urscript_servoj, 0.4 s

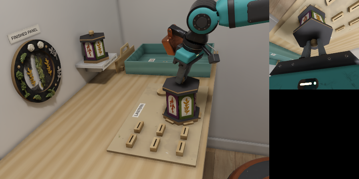R joints 19 -25 123 -8 64 23, 436 -162 161, 26 -22 -94, 65 76 0, 22. Camera 544 559 512, 7 -88 -46, -99 -2 -11
servoj([0.3393, -0.4422, 2.1406, -0.1393, 1.1225, 0.4057])
rq_move(204)

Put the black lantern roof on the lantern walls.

servoj([0.3388, -0.4399, 2.1621, -0.1414, 1.0988, 0.4100])
rq_move(254)
